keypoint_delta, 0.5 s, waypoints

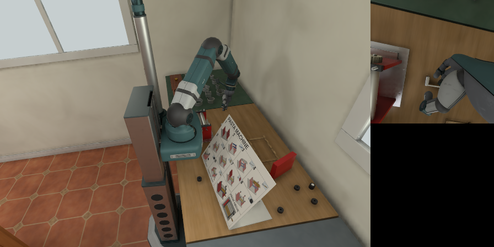R 186 752 1067, -37 57 -73, 19 82 54, 24, tips 16 20 106, 16 74 107, 6 44 74. Base. Camera 865, -5 62 78, 100 8 0

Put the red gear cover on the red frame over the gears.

R614470393445553587476533574t500500500i500500500m500500500 B500500500
